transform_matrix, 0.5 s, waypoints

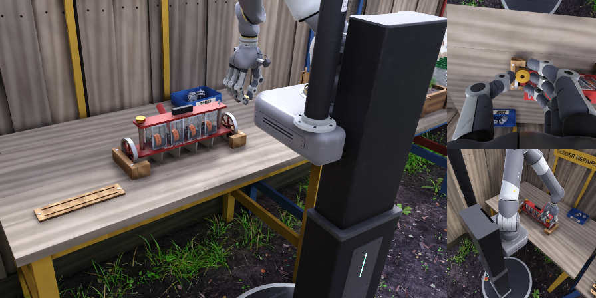R 456 -19 220, 0 0 -100, -11 99 0, 27, tips 0 -24 176, 30 19 178, 0 26 179, -30 18 177. Base. Camera -634 756 719, 74 -48 -47, -52 -85 4
matrix: -0.994 -0.107 0.002 0.456 -0.107 0.994 0.002 -0.019 -0.002 0.001 -1.000 0.220; gripper: 0.027; thumb: 0.000 -0.024 0.176; index: 0.030 0.019 0.178; middle: 0.000 0.026 0.179; ring: -0.030 0.018 0.177
base: 0.000 0.000 0.000

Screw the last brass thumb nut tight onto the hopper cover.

matrix: -0.621 -0.784 0.003 0.537 -0.784 0.621 0.000 0.015 -0.001 -0.002 -1.000 0.233; gripper: 0.012; thumb: 0.000 -0.018 0.174; middle: 0.000 0.015 0.177; ring: -0.030 0.017 0.177
